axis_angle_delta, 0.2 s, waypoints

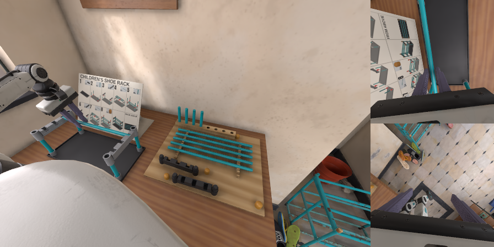R 300 -420 266, 0 0 -100, -57 -82 0, 128. L 224 768 139, 20 7 -98, -91 -35 -21, 25. Base. Head 40 40. Camera 135 55 574, 59 49 -64, 64 -77 0

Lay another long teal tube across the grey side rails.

left position: 0.0 0.0 2.0; rotation: -0.90 -0.21 0.39 0.1
head: -0.1 0.0
